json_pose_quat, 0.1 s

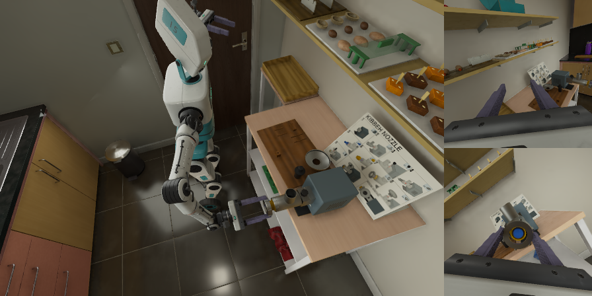R 353 -545 106, 99 16 4, 14 -72 -68, 79. L 281 270 523, 87 -47 -17, -49 -87 -6, 69. Base. Camera 224 -867 1075, -5 57 -82, 99 -6 -10
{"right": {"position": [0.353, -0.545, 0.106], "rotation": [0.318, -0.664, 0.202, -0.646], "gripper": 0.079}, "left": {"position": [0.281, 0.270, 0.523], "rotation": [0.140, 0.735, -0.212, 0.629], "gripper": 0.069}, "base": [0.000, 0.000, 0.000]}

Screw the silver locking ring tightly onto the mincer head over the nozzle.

{"right": {"position": [0.365, -0.543, 0.107], "gripper": 0.069}}
